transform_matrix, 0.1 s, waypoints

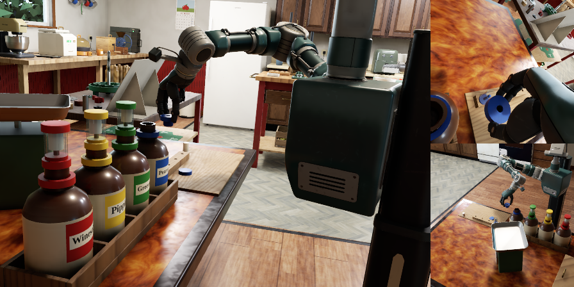R 529 -108 988, 0 -1 -100, 89 -45 0, 39, tips 15 20 124, 23 74 125, 6 73 125, -10 42 58, -21 41 52. Base. Camera -111 764 1202, 47 -84 -25, -86 -50 7
matrix: 0.451 0.893 -0.005 0.529 0.893 -0.451 -0.011 -0.108 -0.012 0.001 -1.000 0.988; gripper: 0.039; thumb: 0.015 0.020 0.124; index: 0.023 0.074 0.125; middle: 0.006 0.073 0.125; ring: -0.010 0.042 0.058; little: -0.021 0.041 0.052
base: 0.000 0.000 0.000

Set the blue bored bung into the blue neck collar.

matrix: 0.160 0.987 -0.003 0.529 0.987 -0.160 -0.013 -0.050 -0.013 -0.001 -1.000 1.038; gripper: 0.024; thumb: 0.016 0.026 0.123; index: 0.023 0.070 0.125; middle: 0.006 0.070 0.124; ring: -0.010 0.041 0.058
base: 0.000 0.001 0.000
